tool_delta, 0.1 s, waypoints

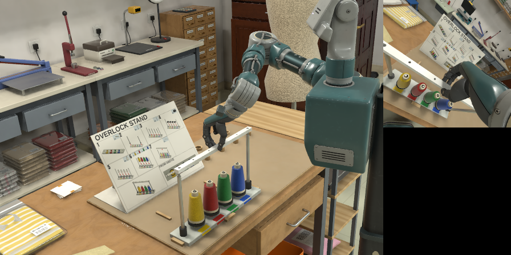R 40 667 1363, -1 100 0, -77 -1 63, 13, tips 15 32 124, 24 60 125, 5 59 125, -10 43 56, -22 41 51. Base. Camera 941, -2 40 92, 100 6 0

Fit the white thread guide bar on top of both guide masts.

R500500506500500500487t501520493i499492497m500488494r500500500l501499501 B500500500
